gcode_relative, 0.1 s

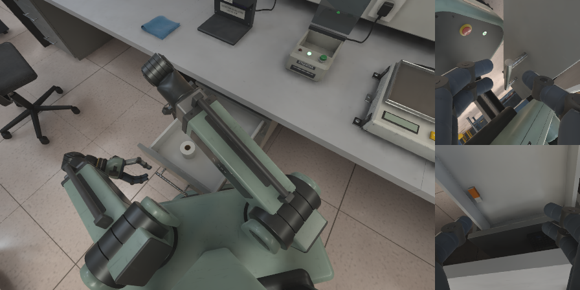R 439 -20 248, 18 -34 -92, 88 48 0, 80, tips 0 -49 146, 12 48 147, -12 48 147. L 315 236 49, -12 -83 -54, 51 -52 68, 32, tips 0 25 145, 12 -24 146, -12 -24 147. Camera 21 -11 786, 44 -8 -89, -18 -98 0

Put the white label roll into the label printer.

T1 G91 G1 X-6.2 Y13.1 Z-17.4 A0.0 B0.1 C-0.5 S80.5
T2 G91 G1 X0.0 Y0.0 Z0.0 A0.0 B0.0 C0.0 S31.7
